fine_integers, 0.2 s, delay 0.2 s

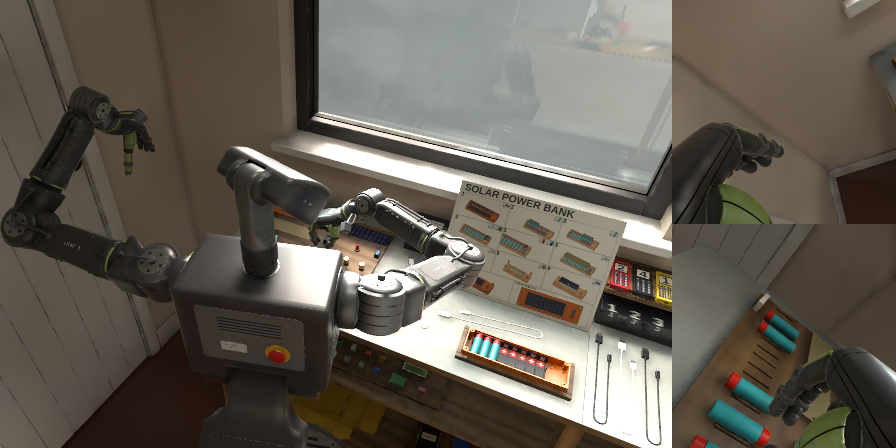R 477 -26 68, 3 13 -99, 28 95 13, 22, tips 15 29 125, 23 65 125, 7 66 125, -10 40 66, -21 39 59. L 402 447 336, 0 0 -100, -100 0 0, 96, tips 15 12 123, 21 -106 124, 4 -106 125, -13 -107 122, -28 -104 102. Base. Camera -607 -230 1006, 78 12 -62, 17 -98 3
47650,-2635,6811,4378,30932,2111,2165,1505,2860,12461,2330,6492,12510,668,6560,12540,-966,4022,6604,-2141,3898,5946,40204,44743,33618,22201,-22182,-12,9600,1505,1200,12308,2108,-10565,12424,400,-10618,12530,-1253,-10691,12154,-2813,-10437,10222,0,0,0

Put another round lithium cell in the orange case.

47921,-2311,6128,4419,30878,2161,2155,1496,2870,12460,2327,6488,12511,670,6562,12542,-967,4022,6616,-2134,3886,5896,40141,44626,33696,22200,-22191,-8,9600,1505,1200,12308,2108,-10565,12424,400,-10618,12530,-1253,-10691,12154,-2813,-10437,10222,2,-17,-4
